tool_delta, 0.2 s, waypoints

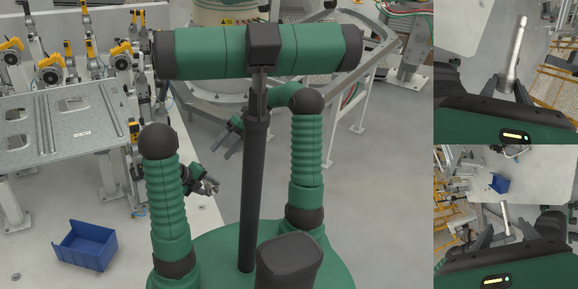R 15 856 1113, -65 71 -27, 65 70 28, 65. L -19 932 1002, 59 71 40, 62 -71 34, 41. Base. Camera 1442, 0 59 80, 100 0 0

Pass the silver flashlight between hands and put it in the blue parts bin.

R500501499500500500500 L500501500501501500490 B501547479
